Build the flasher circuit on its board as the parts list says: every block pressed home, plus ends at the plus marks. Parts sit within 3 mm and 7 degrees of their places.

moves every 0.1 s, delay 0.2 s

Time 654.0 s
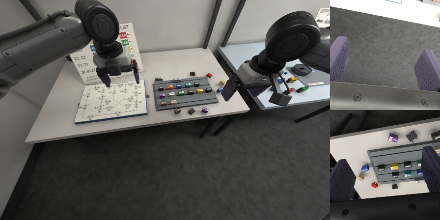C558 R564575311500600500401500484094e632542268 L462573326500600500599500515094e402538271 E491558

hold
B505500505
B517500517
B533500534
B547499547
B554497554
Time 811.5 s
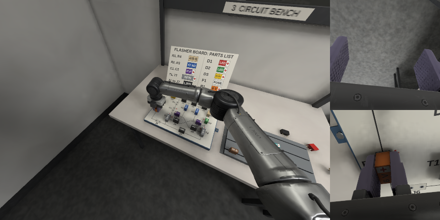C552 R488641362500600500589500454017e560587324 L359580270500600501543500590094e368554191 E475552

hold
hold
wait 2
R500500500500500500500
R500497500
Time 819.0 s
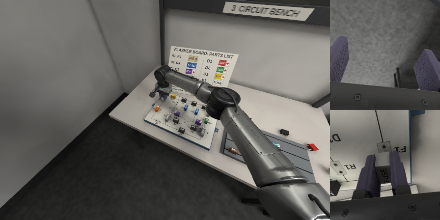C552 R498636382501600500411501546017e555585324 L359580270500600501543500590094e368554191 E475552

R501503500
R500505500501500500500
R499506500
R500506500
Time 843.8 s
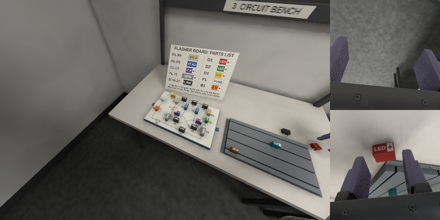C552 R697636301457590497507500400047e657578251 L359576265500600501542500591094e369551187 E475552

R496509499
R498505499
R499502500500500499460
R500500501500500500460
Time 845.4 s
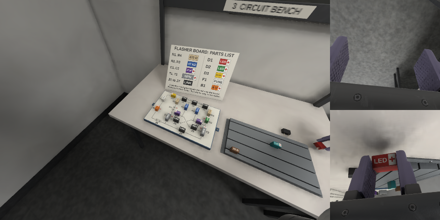C552 R695634301451587497506500400032e658578250 L359576265500600501542499591094e369551187 E475552

R480479502498520486500
R474486503498523484500
R465492503496527481500
R458498502493530479500
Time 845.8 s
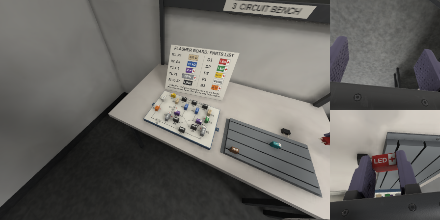C552 R688622302471596506478499402032e660567229 L359576265500600501542500591094e369551187 E475552

R455501501489532479500
R453501501487533480500
R451500500484534482500e497479524
R450500499481535483500e498490536
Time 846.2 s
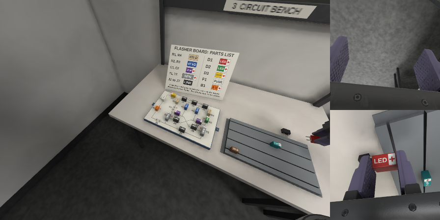C552 R670621302503600498438500421032e658555225 L359576265500600501542500591094e369551187 E475552

R449500498478535485500
R447499498477535488500
R446498498475535491500
R445498498474536494500
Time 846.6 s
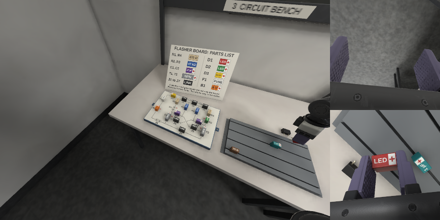C552 R649621301516592465408500460032e657553241 L359576265500600501542500591094e369551187 E475552

R443498498473536498500
R442497499473535501500
R442496500473534504500
R445499502476532506500
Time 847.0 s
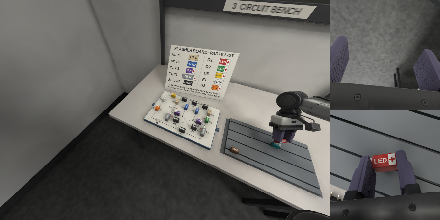C552 R629620300498576434400500503032e655559255 L359576265500600501542500591094e369551187 E475552

R453509503483525506500
R464518502489516505500
R479521501495508503500
R492518501
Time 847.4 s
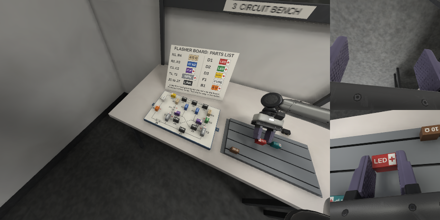C552 R606623300464552422410501543032e652567267 L359576265500600501542500591094e369551187 E475552

R499510501500501501500
R501503501
hold
hold
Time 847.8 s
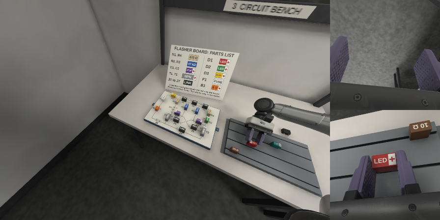C552 R604628301461550423411500545032e651569269 L359576265500600501542500591094e369551187 E475552

hold
R500502501
R501505501
R501506501
R500506500
R500506500
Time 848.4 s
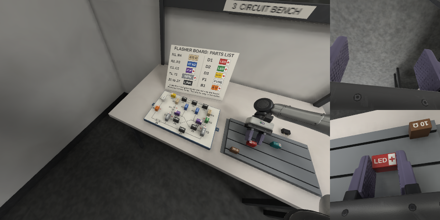C552 R605630301461550423411500545032e651570269 L359576265500600501542500591094e369551187 E475552

R500506500
R500506500
R500506500
R500506500
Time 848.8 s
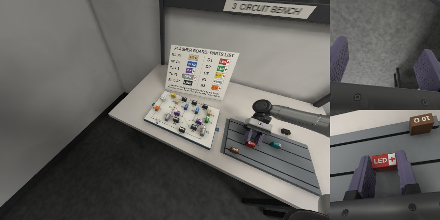C552 R605632301461550423411500545032e651571270 L359576265500600501542500591094e369551187 E475552

R500505500
R500503500
hold
hold
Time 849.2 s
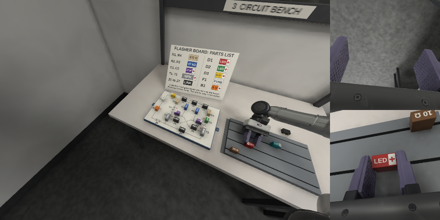C552 R605634301461550423411500545032e650572271 L359576265500600501542500591094e369551187 E475552

R500501500500500500510
hold
hold
hold
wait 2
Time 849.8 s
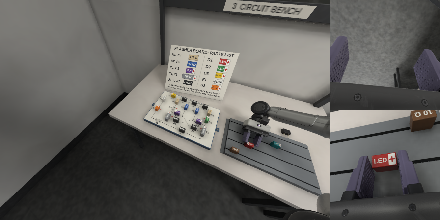C552 R605634301461550422411500545040e650572271 L359576265500600501542500591094e369551187 E475552

R500498500
R500492500
R500485500501498500500
R500477499503495499500
R501476498507488497492
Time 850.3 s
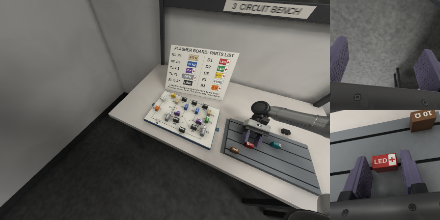C552 R605633301461550423411500545042e650571270 L359576265500600501542500591094e369551187 E475552

R503483498516475495500
R504493498524463495500
R504498499528458497500
R503499500528458501500e505495489
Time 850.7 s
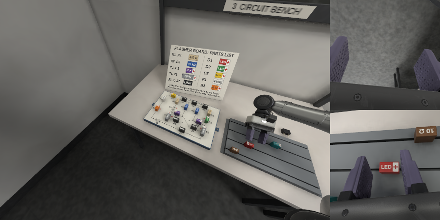C552 R605624300484564425402499521042e651568268 L359576265500600501542499591094e369551187 E475552

R501501499527459506500
R499503499527458510500
R498505499525458514500
R496505500522460516500
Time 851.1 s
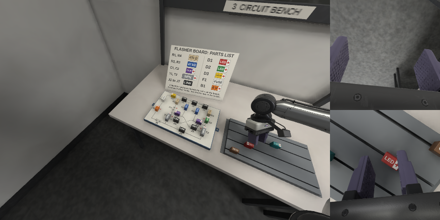C552 R606625300515587453405499468034e653566263 L359576265500600501542499591094e369551186 E475552

R496505501517465517500
R496504501512471515500
R498504501508480511500
R499503500504489507500
